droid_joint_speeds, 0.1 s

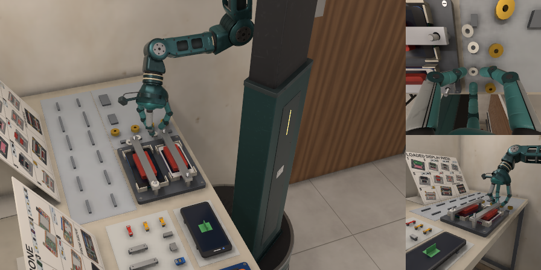R joints -58 -13 104 36 -72 116, 163 252 39, 0 0 -100, 46 -89 0, 30, tips 0 -23 153, 20 12 152, -20 11 153. Torso joints 825. Base. Camera -661 1200 1030, 43 -64 -63, -82 -58 3

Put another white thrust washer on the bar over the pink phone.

[0.01, -0.02, -0.08, 0.02, 0.08, -0.07, 0.80, 0.000, 0.000, 0.000, 0.000, 0.000, 0.000, 0.000, 0.000, 0.000, 0.000, 0.000, 0.000, 0.00]
